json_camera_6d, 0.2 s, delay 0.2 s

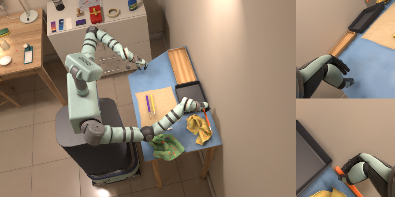R 356 75 1717, 25 47 85, 93 -35 -8, 7, tips 13 29 105, 17 49 105, 4 48 106. L -40 -215 1951, 9 52 85, -98 21 -2, 19, tips 12 -23 104, 17 -55 106, 3 -55 105. Base. Camera 1616, -9 -52 -85
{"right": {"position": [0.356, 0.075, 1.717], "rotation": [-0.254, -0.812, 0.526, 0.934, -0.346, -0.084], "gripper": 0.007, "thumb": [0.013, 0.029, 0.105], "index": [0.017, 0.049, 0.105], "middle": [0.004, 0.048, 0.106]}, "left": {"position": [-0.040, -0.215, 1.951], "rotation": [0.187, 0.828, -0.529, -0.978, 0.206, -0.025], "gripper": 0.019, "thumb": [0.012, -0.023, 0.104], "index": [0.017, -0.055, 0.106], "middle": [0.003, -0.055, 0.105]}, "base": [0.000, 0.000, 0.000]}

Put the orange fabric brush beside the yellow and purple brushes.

{"right": {"position": [0.301, 0.053, 1.724], "rotation": [-0.237, -0.819, 0.523, 0.946, -0.316, -0.067], "gripper": 0.000, "thumb": [0.014, 0.046, 0.099], "index": [0.017, 0.040, 0.101], "middle": [0.004, 0.041, 0.103]}, "left": {"position": [-0.040, -0.215, 1.951], "rotation": [0.188, 0.828, -0.529, -0.978, 0.206, -0.025], "gripper": 0.020, "thumb": [0.013, -0.023, 0.104], "index": [0.017, -0.055, 0.106], "middle": [0.003, -0.055, 0.105]}, "base": [0.000, 0.000, 0.000]}
